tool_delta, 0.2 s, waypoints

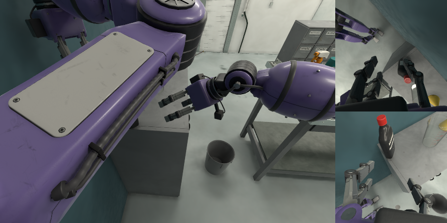R 29 388 427, -63 71 32, 67 29 68, 102. L -251 241 398, 8 98 -17, -79 17 60, 70. Camera 1483, 0 69 72, 100 0 0

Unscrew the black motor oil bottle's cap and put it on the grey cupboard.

R505488555498510491500 L446514516498502544500
